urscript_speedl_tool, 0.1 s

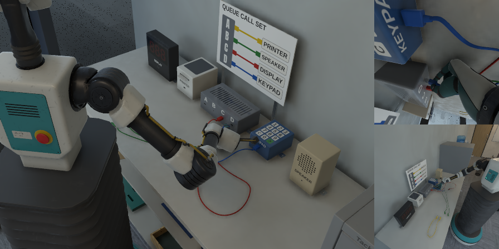R 159 1077 1225, 0 4 100, -3 100 -4, 1, tips 16 35 124, 16 57 126, 7 45 63, -10 43 56, -22 42 51. Base. Camera 1119, 0 65 76, 100 0 0

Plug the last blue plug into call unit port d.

speedl(in_tool([0.012, 0.000, 0.004, 0.00, 0.00, 0.00]), a=5)
rq_move(255)
set_thumb([0.000, 0.000, 0.000])
set_index([0.000, 0.000, 0.000])
set_middle([0.000, 0.000, 0.000])
set_ring([0.000, 0.000, 0.000])
set_little([0.000, 0.000, 0.000])
set_base([0.000, 0.000, 0.00])
